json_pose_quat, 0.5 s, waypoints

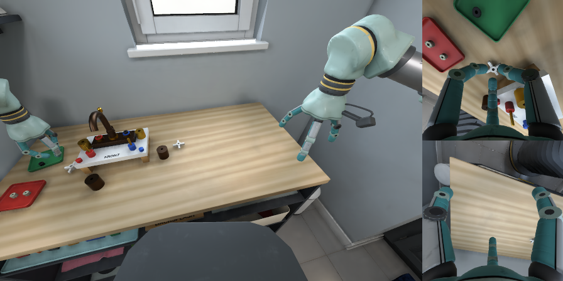R 439 -281 202, 0 0 -100, 0 100 0, 142, tips 0 -82 147, 71 41 147, -71 41 147. L 497 583 85, -2 -1 -100, 99 15 -2, 23, tips 0 20 146, 17 -9 146, -17 -10 147. Base. Camera 108 0 510, 72 -1 -69, -1 -100 0
{"right": {"position": [0.439, -0.281, 0.202], "rotation": [0.001, 0.000, -1.000, 0.000], "gripper": 0.142, "thumb": [0.000, -0.082, 0.147], "index": [0.071, 0.041, 0.147], "middle": [-0.071, 0.041, 0.147]}, "left": {"position": [0.497, 0.583, 0.085], "rotation": [0.004, -0.651, -0.759, 0.008], "gripper": 0.023, "thumb": [0.000, 0.020, 0.146], "index": [0.017, -0.009, 0.146], "middle": [-0.017, -0.010, 0.147]}, "base": [0.000, 0.000, 0.000]}

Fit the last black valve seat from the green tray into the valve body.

{"right": {"rotation": [0.001, 0.000, -1.000, -0.001]}, "left": {"position": [0.469, 0.654, 0.054], "rotation": [-0.002, -0.487, -0.873, -0.001], "thumb": [0.000, 0.019, 0.146], "index": [0.016, -0.009, 0.146], "middle": [-0.017, -0.010, 0.146]}, "base": [0.000, 0.000, 0.001]}
